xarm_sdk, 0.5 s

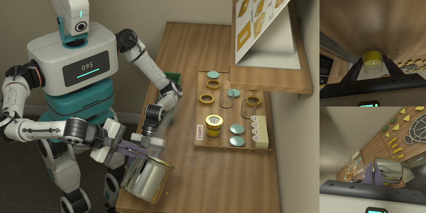R 634 -83 295, 19 74 -65, 17 -67 -72, 6. L 508 -17 28, 40 -58 -71, 82 57 -1, 78. Base. Camera 1497 -656 1290, -63 47 -61, 61 80 -1
right.set_servo_cartesian([633.5, -82.5, 295.0, -132.1, -15.0, -1.5])
right.set_gripper_position(39)
left.set_servo_cartesian([508.1, -17.3, 28.0, -179.5, 45.0, 125.2])
left.set_gripper_position(521)
base.move(0.0, 0.0, 0.0)

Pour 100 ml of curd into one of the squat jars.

right.set_servo_cartesian([632.4, -82.9, 298.5, -131.5, -15.0, -1.6])
right.set_gripper_position(0)
left.set_servo_cartesian([507.5, -17.2, 28.7, -179.6, 45.0, 125.2])
base.move(-0.2, 0.0, 0.0)
